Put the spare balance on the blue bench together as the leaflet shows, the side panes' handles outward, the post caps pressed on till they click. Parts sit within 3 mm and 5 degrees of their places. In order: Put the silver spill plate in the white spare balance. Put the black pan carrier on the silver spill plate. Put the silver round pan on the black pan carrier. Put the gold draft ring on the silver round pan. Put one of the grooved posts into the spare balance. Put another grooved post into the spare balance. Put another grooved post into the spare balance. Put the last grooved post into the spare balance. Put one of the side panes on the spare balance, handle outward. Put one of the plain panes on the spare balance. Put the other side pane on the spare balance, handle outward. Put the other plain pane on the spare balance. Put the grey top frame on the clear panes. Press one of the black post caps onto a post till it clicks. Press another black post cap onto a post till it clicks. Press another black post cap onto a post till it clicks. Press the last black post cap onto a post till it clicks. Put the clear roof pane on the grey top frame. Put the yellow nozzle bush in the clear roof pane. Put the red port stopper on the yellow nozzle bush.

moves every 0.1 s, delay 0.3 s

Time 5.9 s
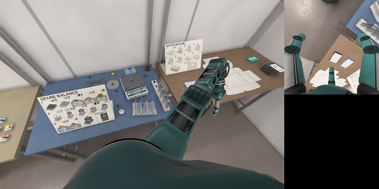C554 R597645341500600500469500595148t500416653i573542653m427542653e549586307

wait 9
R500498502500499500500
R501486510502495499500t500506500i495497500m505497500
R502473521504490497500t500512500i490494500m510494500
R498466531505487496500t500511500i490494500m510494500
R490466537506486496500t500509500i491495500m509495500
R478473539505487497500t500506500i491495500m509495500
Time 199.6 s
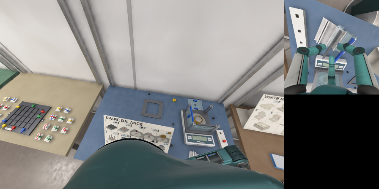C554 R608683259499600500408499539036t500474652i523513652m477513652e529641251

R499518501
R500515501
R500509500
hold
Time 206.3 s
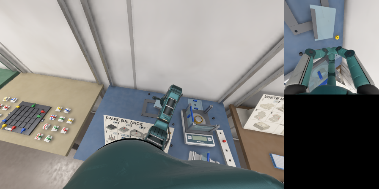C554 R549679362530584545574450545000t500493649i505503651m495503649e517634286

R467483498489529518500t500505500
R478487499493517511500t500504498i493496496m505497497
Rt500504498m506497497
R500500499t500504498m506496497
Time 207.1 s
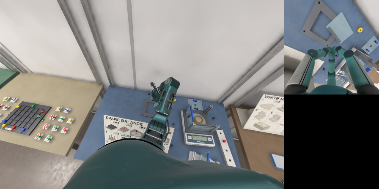C554 R531673360513598514599488493000t500492653i506504654m493504653e517631292

R542508486515481483500t500484500i515509499m485509500
R548506483515475479500t500484500i516509500m485509500
R550503480513472477500
R548500480510471476500
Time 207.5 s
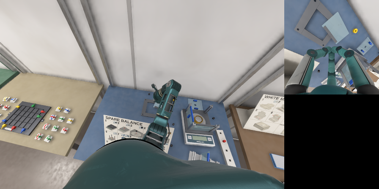C554 R537675359519595523598480500002t500489652i507504653m492504652e517633287

R545495479506470476500
R542490477502469475500
R540484476500470475500
R537479475498470475500
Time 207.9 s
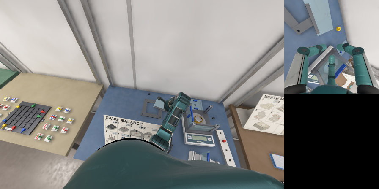C554 R558676352532579551581449529035t500474652i522513653m478513652e518639275

R534474472495471474500
R531473469492471474500
R527480462489472477500
R524489456486473479500
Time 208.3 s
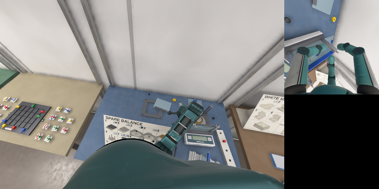C554 R574671343532568566545428552036t500473652i523513653m477513652e521641269

R518500451484475483500
R514510450482477486500
R510516450481478489500
R508517450480478491500
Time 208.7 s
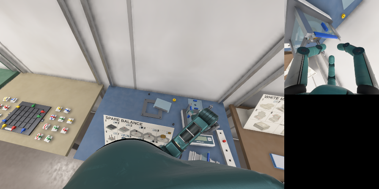C554 R588661326525567570486431571037t500473652i523513653m477513652e524641264

R507516449478478493500
R506515449477477494500
R505513449476476496500
R505512449475475497500
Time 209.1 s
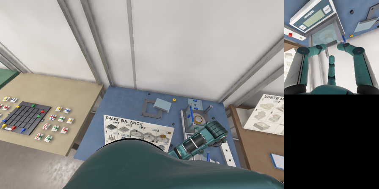C554 R593667304516581557451457576037t500473652i523513653m477513652e523643257

R505513450474475499500
R504516451474475501500
R503520463479480502500
R502524478487488501500
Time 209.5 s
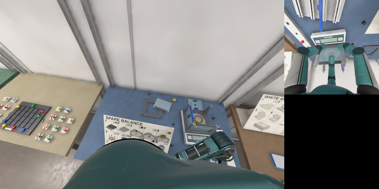C554 R595672284507594534427482566037t500473652i523513653m477513652e522644254

R500518490494495500500
R499507497498498500500
hold
hold
